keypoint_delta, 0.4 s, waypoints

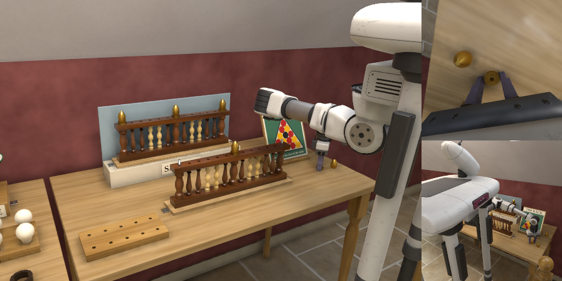R 476 623 1333, 0 100 0, -37 0 -93, 35. Base. Camera 635, 1 36 93, 100 -3 0

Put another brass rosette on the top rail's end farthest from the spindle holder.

R501496500486500468510500532 B500500500
